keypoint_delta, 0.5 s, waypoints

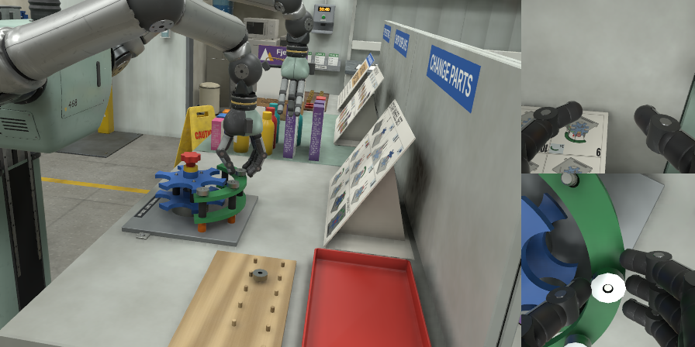R -26 377 1087, 0 100 0, 96 0 29, 26, tips 0 -22 145, 23 18 146, 0 22 147, -23 18 146. L 107 281 1349, 0 100 -1, 16 1 99, 41, tips 0 30 145, 23 -102 129, 0 -28 146, -23 -100 131. Base. Camera 495, 2 34 94, 100 -6 0

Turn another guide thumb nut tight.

R500500500506500476493500525t500497500i500506500m500503500r500506500 L500500500501500504499500495t500500500i500501500m500500500r500497497 B500500500
